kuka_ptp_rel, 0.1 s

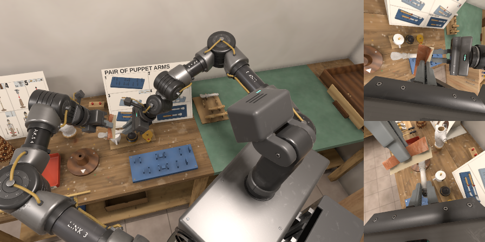R joints 99 21 -106 110 -43 -24 -57, 576 -4 220, 47 48 -75, 75 -67 4, 14. L joints 98 20 -90 74 -67 31 101, 597 50 281, -11 -57 -81, -76 -48 44, 2. Torso joints 744. Base. Camera 49 292 1047, 38 -47 -80, -73 -68 5

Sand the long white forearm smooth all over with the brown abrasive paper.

R: PTP_REL {A1 -1.11, A2 1.11, A3 0.13, A4 1.04, A5 2.18, A6 -2.22, A7 -1.75}
R: GRIP(0.0)
L: PTP_REL {A1 0.01, A2 -0.08, A3 -0.02, A4 -0.07, A5 0.00, A6 0.00, A7 0.01}
L: GRIP(5.3)
